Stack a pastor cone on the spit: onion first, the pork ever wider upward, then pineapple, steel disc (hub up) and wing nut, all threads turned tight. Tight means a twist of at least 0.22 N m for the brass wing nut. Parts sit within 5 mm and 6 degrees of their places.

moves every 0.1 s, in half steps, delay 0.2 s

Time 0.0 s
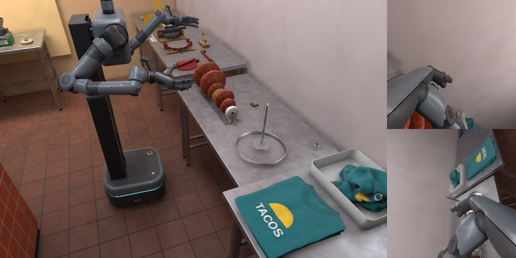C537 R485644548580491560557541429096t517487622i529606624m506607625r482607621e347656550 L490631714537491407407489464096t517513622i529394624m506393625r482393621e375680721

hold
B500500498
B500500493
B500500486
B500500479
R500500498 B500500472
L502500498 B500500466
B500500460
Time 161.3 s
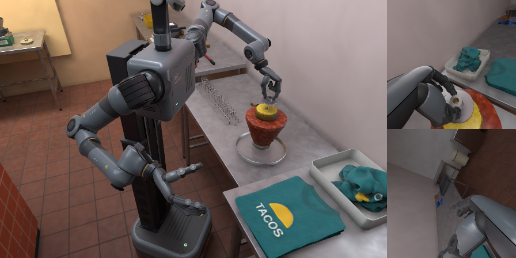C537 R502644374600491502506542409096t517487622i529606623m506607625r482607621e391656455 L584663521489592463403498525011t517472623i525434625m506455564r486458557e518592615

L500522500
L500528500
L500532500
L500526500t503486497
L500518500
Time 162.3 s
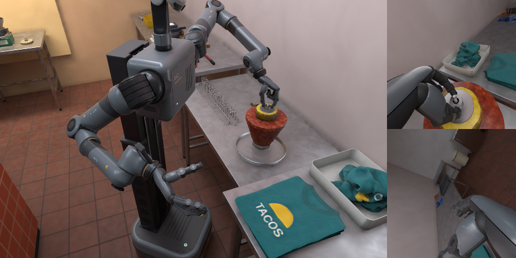C537 R502644374600491502506542409096t517487622i529606623m506607625r482607621e391656455 L584673521488592463403498525011t517472623i525434625m506455564r486458557e523592613

Lt501497499i500504499
Lt500501500i500499500
Lt500501500i500499500
Lt500502500i500498500
Lt500502500i500498500
Lt500504500i500496500
Li500497500m500500502r500501502
Lm500501505r500501505
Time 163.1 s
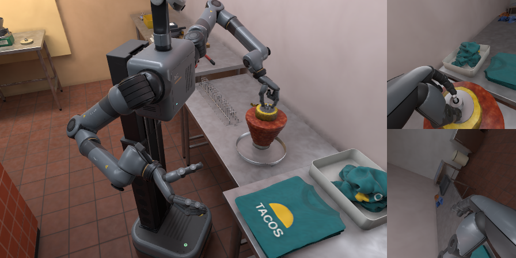C537 R502644374600491502506542409096t517487622i529606623m506607625r482607621e391656455 L584673521488592463403498525015t517475623i526431625m506455564r486458557e523592613

Lm500502507r500501505
Lm500501507r500501506
Lm500500506r500501505
Lm500499504r500501504
Lr500500503
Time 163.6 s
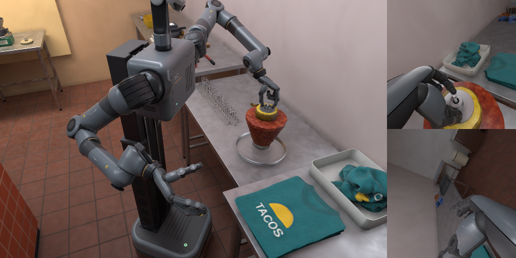C537 R502644374600491502506542409096t517487622i529606623m506607625r482607621e391656455 L584673521488592463403498525018t517478623i526429625m506457571r487459563e523592613

L500498500
Lm500500501r500500501
hold
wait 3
L502502498
hold
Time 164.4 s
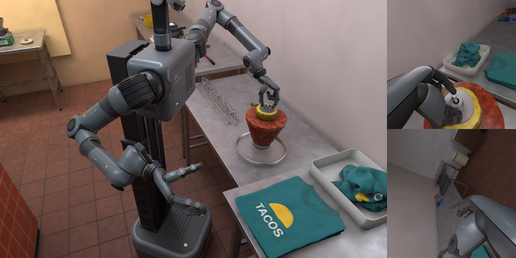C537 R502644374600491502506542409096t517487622i529606623m506607625r482607621e391656455 L584673521488592463403498525019t517478623i526429625m506456575r487460567e523592613

L500500500
hold
hold
L500476500
L500450500
L500438500
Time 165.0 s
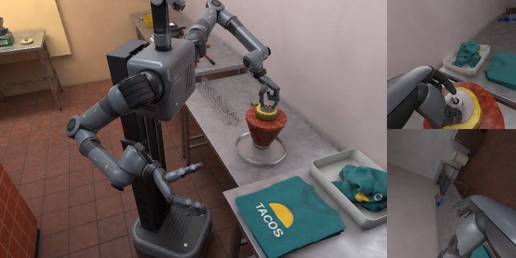C537 R502644374600491502506542409096t517487622i529606623m506607625r482607621e391656455 L584673521488592463403498525019t517478623i526429625m506456575r487460567e524592613

L499438506502496500500
L503448528504486502500
L505464554509474505500e451510515
L508482578513462507500e449514513
L509494594515452507500
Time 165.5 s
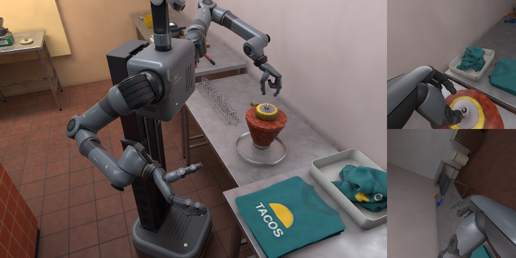C537 R502644373600491502506542409096t517487622i529606623m506607625r482607621e391656455 L585658525490593465402497518019t517478623i526429625m506456575r487460567e515591616

L510500602515448507500
L510500602517448508500
L512506599517448508500e478498502
L512514601517446508500e490500501
L512522601517448508500e502496498
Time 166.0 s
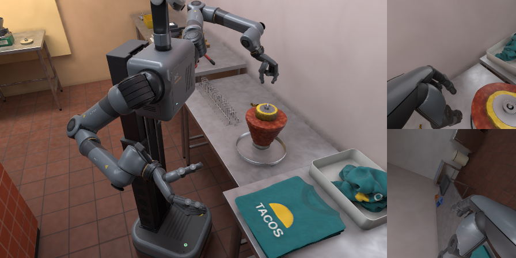C537 R502644374600491502506541409096t517487622i529606623m506607625r482607621e391656455 L587657551498597475404490472019t517478623i526429625m506456575r487460567e502593618

L512530597517450508500e512496499
L511540595517450508500
L513550591517452506500
L512560585517456506500
L510566581515458507500
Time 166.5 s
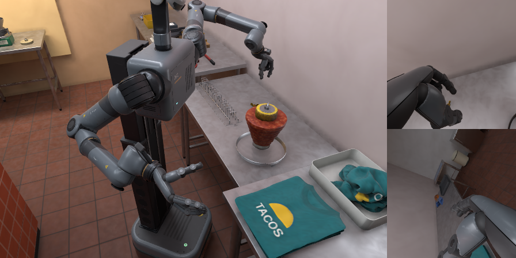C537 R502644374600491502506541409096t517487622i529606623m506607625r482607621e391655455 L590664578499599488429491430019t517478623i526429625m506456575r487460567e502592618

L510570579515460507500
L509572575513462505500
L509572575513462505500
L509572575513462505500
L509572573513462505500
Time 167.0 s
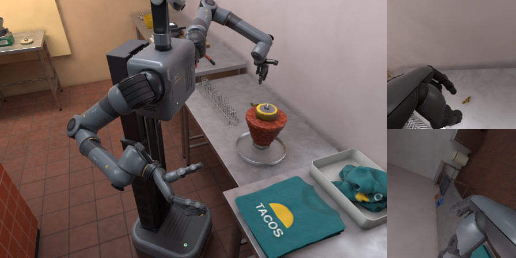C537 R502644374600491502506542409096t517487622i529606623m506607625r482607621e391655455 L593683600496600499461498408019t517478623i526429625m506456575r487460567e515591615

L509572571513462507500
L507574566511466505500
L506580558510472503500e571534467
L502582542508480503500e565538465
L501580526504488502500e555546468
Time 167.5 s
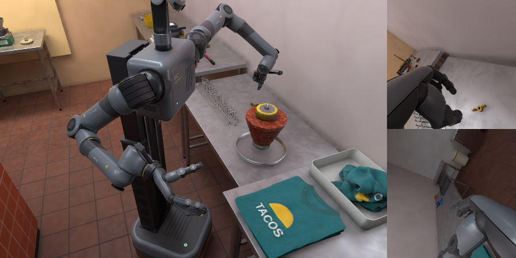C537 R502644374600491502506542409096t517487622i529606623m506607625r482607621e391655455 L595703620489599507495507400019t517478623i526429625m506456575r487460567e534596609

L497580512502494500500e543546472
L496576504
L496562502
L496544502
L498522500
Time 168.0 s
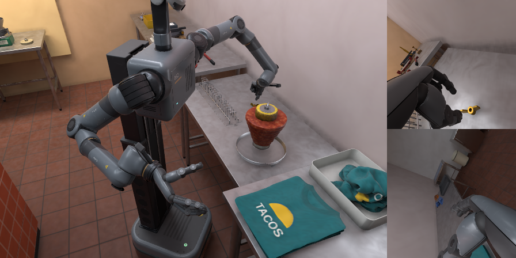C537 R502644374600491502506542409096t517487622i529606623m506607625r482607621e391655455 L595725625487599509503510401019t517478623i526429625m506456575r487460567e549608601

hold
hold
hold
hold
L502516498
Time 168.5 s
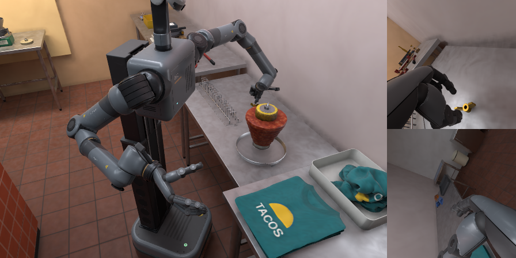C537 R502644374600491502506542409096t517487622i529606623m506607625r482607621e391655455 L595729625487599509503510401019t517478623i526429625m506456575r487460567e551612599

L500532498
L498536498
L498528502
L498524502
L496520502
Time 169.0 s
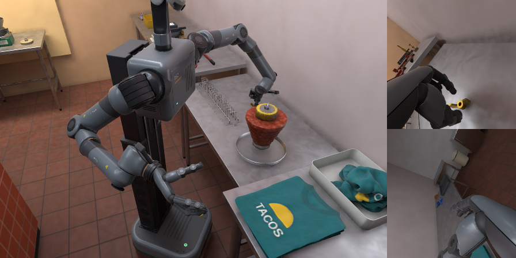C537 R502644374600491502506542409096t517487622i529606623m506607625r482607621e391655455 L595735625487599509503510401019t517478623i526429625m506456575r487460567e552616597

L496520500
L498518500
L500510500
L498510502t501502501
hold
